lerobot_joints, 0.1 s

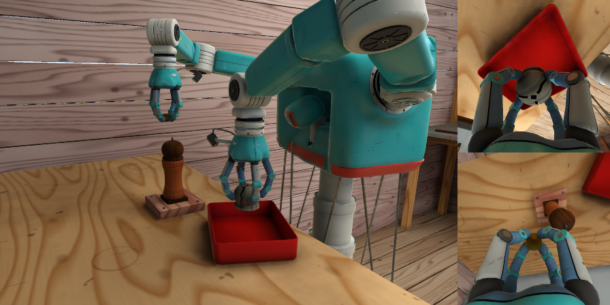R joints 96 32 -66 78 -84 99 -163, 496 -67 232, 0 1 -100, 65 76 1, 20, tips 0 -16 123, 17 0 123, 0 17 123, -17 0 123. L joints 99 64 -100 128 -86 66 -9, 356 211 102, 0 1 -100, 0 -100 -1, 50, tips 0 33 123, 33 0 123, 0 -31 123, -31 0 123. Torso joints 425. Camera 572 834 349, -26 -94 -24, -96 27 1
{"right_j1.pos": 96.1, "right_j2.pos": 32.3, "right_j3.pos": -66.0, "right_j4.pos": 77.9, "right_j5.pos": -83.6, "right_j6.pos": 99.4, "right_j7.pos": -163.0, "right_grip.pos": 16, "right_thumb_x.pos": 0.0, "right_thumb_y.pos": -16.3, "right_thumb_z.pos": 123.0, "right_index_x.pos": 16.6, "right_index_y.pos": 0.0, "right_index_z.pos": 123.0, "right_middle_x.pos": 0.0, "right_middle_y.pos": 16.9, "right_middle_z.pos": 123.0, "right_ring_x.pos": -16.6, "right_ring_y.pos": 0.0, "right_ring_z.pos": 122.7, "left_j1.pos": 99.4, "left_j2.pos": 64.1, "left_j3.pos": -100.3, "left_j4.pos": 128.2, "left_j5.pos": -86.2, "left_j6.pos": 66.5, "left_j7.pos": -9.5, "left_grip.pos": 40, "left_thumb_x.pos": 0.0, "left_thumb_y.pos": 32.7, "left_thumb_z.pos": 122.7, "left_index_x.pos": 32.7, "left_index_y.pos": 0.0, "left_index_z.pos": 123.0, "left_middle_x.pos": 0.0, "left_middle_y.pos": -31.1, "left_middle_z.pos": 122.8, "left_ring_x.pos": -31.1, "left_ring_y.pos": 0.0, "left_ring_z.pos": 122.9, "t1.pos": 425.3}

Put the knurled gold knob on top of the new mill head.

{"right_j1.pos": 98.7, "right_j2.pos": 24.8, "right_j3.pos": -66.5, "right_j4.pos": 71.4, "right_j5.pos": -84.0, "right_j6.pos": 99.1, "right_j7.pos": -165.7, "right_grip.pos": 4, "right_thumb_x.pos": 0.0, "right_thumb_y.pos": -2.5, "right_thumb_z.pos": 115.7, "right_index_x.pos": -3.7, "right_index_y.pos": 0.0, "right_index_z.pos": 112.1, "right_middle_x.pos": 0.0, "right_middle_y.pos": -3.6, "right_middle_z.pos": 112.1, "right_ring_x.pos": 1.6, "right_ring_y.pos": 0.0, "right_ring_z.pos": 112.9, "left_j1.pos": 99.5, "left_j2.pos": 64.2, "left_j3.pos": -100.3, "left_j4.pos": 128.2, "left_j5.pos": -86.2, "left_j6.pos": 66.5, "left_j7.pos": -9.5, "left_grip.pos": 28, "left_thumb_x.pos": 0.0, "left_thumb_y.pos": 14.8, "left_thumb_z.pos": 115.9, "left_index_x.pos": 7.8, "left_index_y.pos": -5.0, "left_index_z.pos": 113.0, "left_middle_x.pos": 1.0, "left_middle_y.pos": -8.1, "left_middle_z.pos": 114.5, "left_ring_x.pos": -10.0, "left_ring_y.pos": -5.0, "left_ring_z.pos": 114.9, "t1.pos": 425.3}
